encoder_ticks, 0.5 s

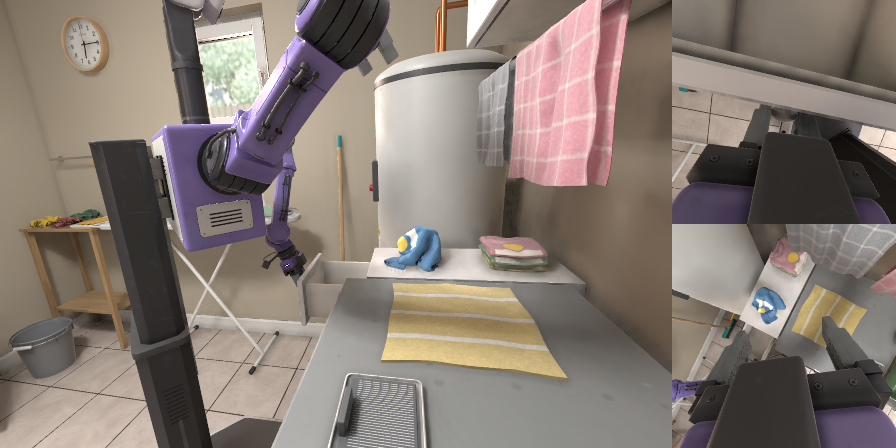R joints 158 57 81 108 -18 -137 112, 392 -250 1390, 56 -11 -82, -18 -98 1, 94. L joints 106 -1 17 125 -7 41 -54, 335 97 746, 28 -26 -92, -69 -72 -1, 33. Torso joints 784. Base. Camera -96 -803 1222, 52 81 -25, 83 -55 -6
3848,2691,2973,3279,1842,488,3322,94,3259,2038,2242,3465,1967,2517,1429,33,784,0,0,2048

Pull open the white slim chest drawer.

3852,2693,2972,3281,1845,486,3324,94,3256,2055,2225,3498,1934,2540,1425,27,784,0,0,2048
